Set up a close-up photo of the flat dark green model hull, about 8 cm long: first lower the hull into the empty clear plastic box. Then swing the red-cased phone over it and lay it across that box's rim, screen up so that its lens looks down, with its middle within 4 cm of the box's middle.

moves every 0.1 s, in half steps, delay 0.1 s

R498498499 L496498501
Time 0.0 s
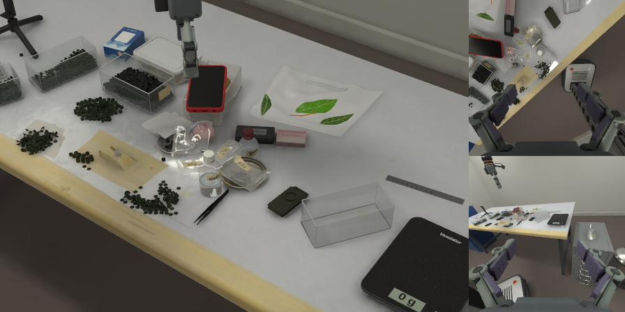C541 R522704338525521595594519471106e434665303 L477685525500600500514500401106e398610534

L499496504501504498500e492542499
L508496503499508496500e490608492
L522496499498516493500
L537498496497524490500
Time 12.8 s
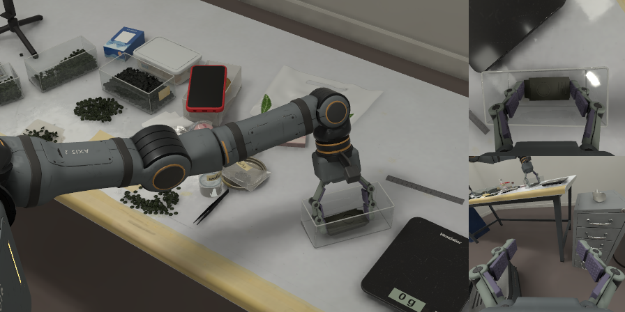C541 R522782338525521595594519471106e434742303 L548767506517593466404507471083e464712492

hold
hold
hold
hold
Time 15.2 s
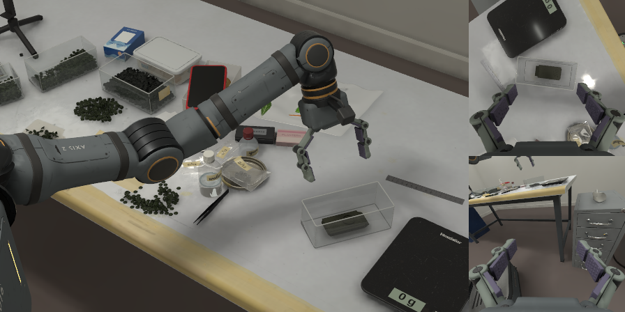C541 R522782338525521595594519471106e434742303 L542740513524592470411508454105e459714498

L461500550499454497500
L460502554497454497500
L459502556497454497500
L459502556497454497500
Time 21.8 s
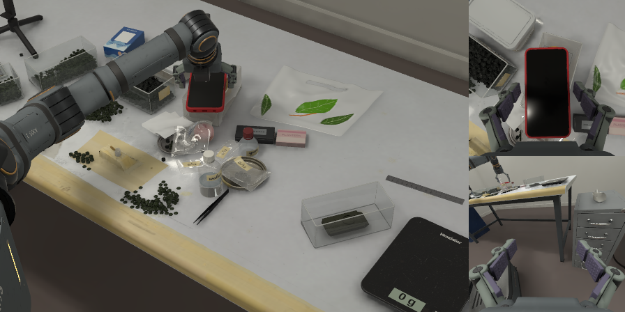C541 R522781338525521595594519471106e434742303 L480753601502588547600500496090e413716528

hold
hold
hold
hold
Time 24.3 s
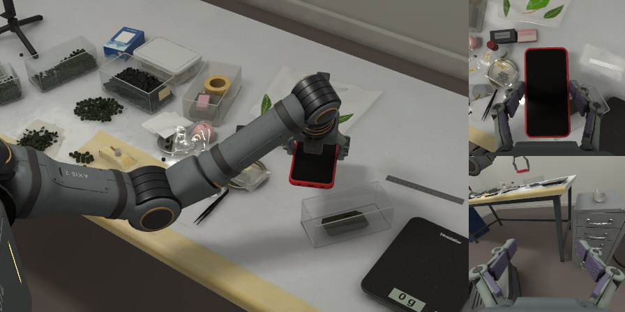C541 R522782338525521595594519471106e434742303 L536741525508588546598501481082e459728484

L566526411500506500500
L550524431
L534518451499504497500
L516508474499502497500
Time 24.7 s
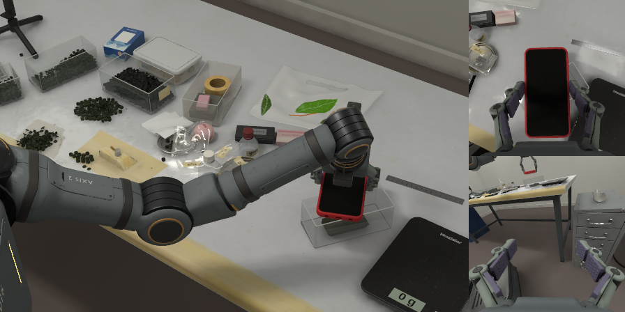C541 R522782337525521595594519471106e434742303 L547746510509588547598501478082e465723472

hold
L498498499
hold
hold
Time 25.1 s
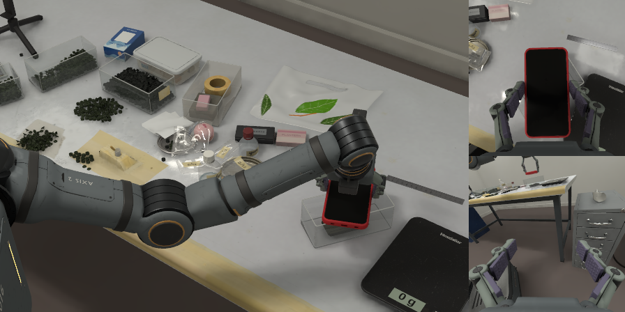C541 R522782338525521595594519471106e434742303 L548747507510588546597500478082e466723470

hold
hold
L497496503
L496498505
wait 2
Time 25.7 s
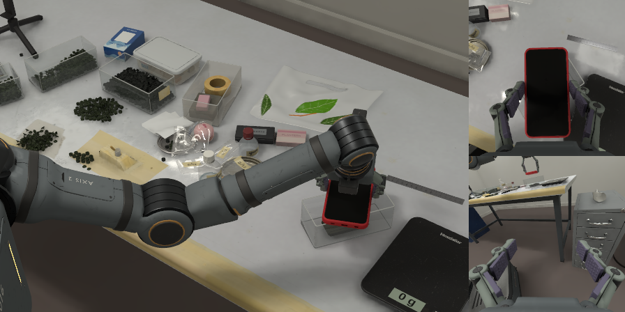C541 R522782338525521595594519471106e434742303 L548747508510588546597500478082e466723470

hold
L496496501
hold
L497502501
L497512501
L497520501
L497524501
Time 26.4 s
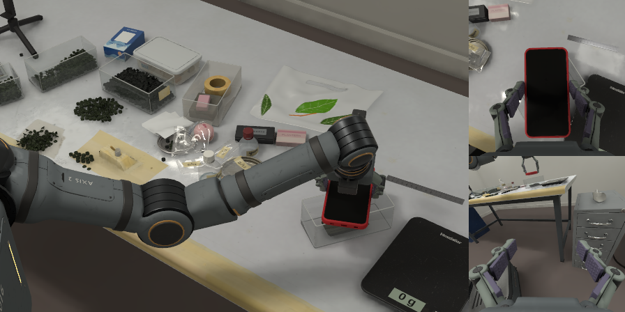C541 R522782338525521595594519471106e434742303 L548748508510588546597500478082e466723470

L499520502
L499516502
L497508501
hold
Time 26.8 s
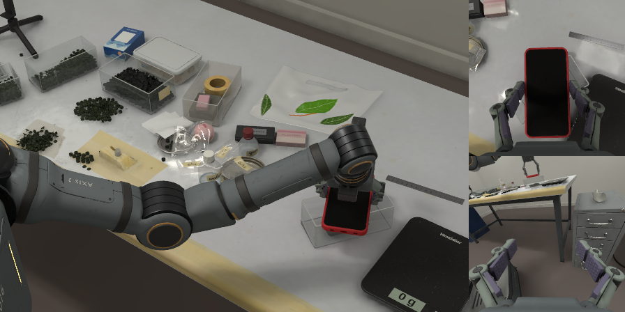C541 R522782338525521595594519471106e434742303 L549752508510588546597501478082e465724470

hold
L497498501500500500519
hold
hold
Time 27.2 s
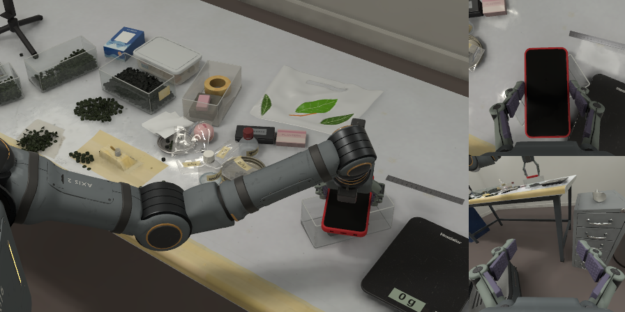C541 R522782337525521595594519471106e434742303 L548753508510588546597500478082e465725470

hold
hold
hold
hold
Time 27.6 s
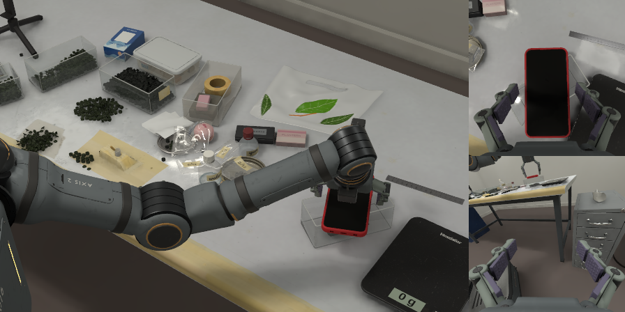C541 R522782337525521595594519471106e434742303 L549753508510588546597500478101e465725470

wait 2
L497484501498500499505
L497468501
L497440501496500499500
L496422501494500500500
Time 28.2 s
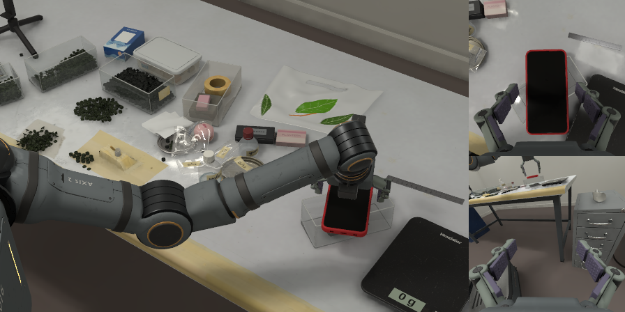C541 R522782338525521595594519471106e434742303 L549751508511588546597500478101e465724470

L496410501489500502500
L496412499486500504500
L498428499486500504500
L497446501489500502500
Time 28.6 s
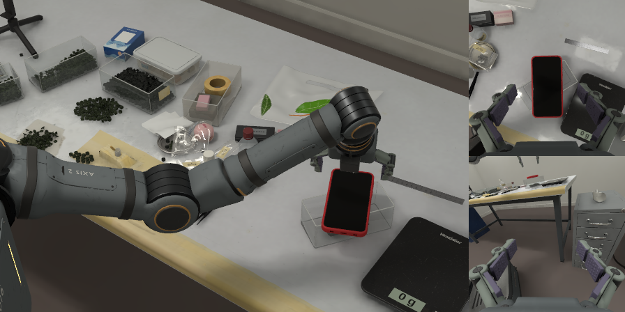C541 R522782337525521595594519471106e434742303 L548735508510591540597500477106e469717472

L497470501
hold
L497496501
hold
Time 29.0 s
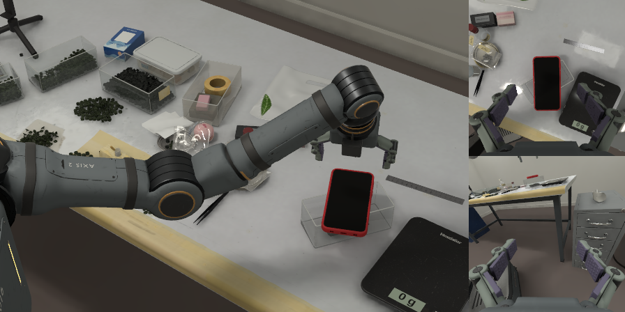C541 R522782338525521595594519471106e434742303 L548730508509593536597500478106e470711474

hold
hold
hold
hold
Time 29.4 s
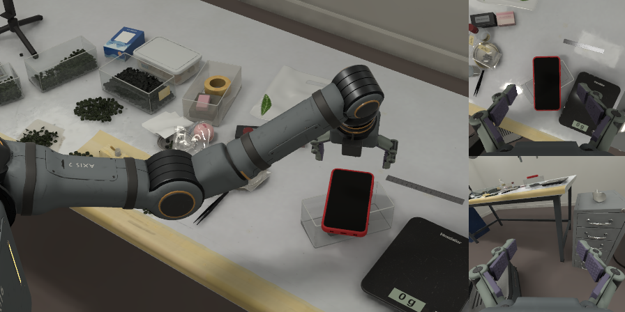C541 R522782338525521595594519471106e434742303 L548730508509593536597500478106e470711474

hold
hold
hold
hold
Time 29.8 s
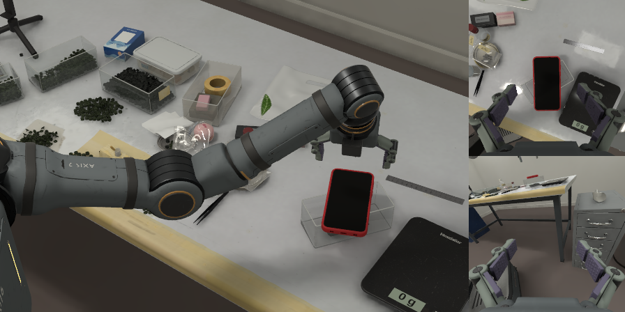C541 R522782338525521595594519471106e434742303 L548730508509593536597500478106e470711474

done
